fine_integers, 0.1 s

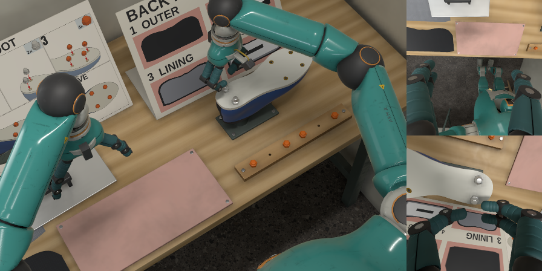R 608 -164 179, 0 1 -100, -26 96 0, 21, tips 0 -20 129, 12 18 130, -12 18 131. L 455 224 357, 0 0 -100, 0 -100 0, 126, tips 0 75 145, 12 -74 147, -12 -74 147. Base. Camera -151 303 1386, 46 -24 -85, -52 -86 -4
60766,-16376,17932,-4175,31116,77,2120,0,-2000,12922,1151,1817,13041,-1152,1844,13078,45516,22355,35709,31405,5,16,12610,0,7514,14544,1152,-7406,14654,-1151,-7406,14654,0,0,0

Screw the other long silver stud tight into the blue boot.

60707,-16358,17565,-6847,30648,82,2034,0,-1904,12921,1152,1839,13046,-1151,1870,13011,45501,22359,35735,31403,7,22,12610,0,7514,14544,1151,-7406,14654,-1151,-7406,14654,0,0,0
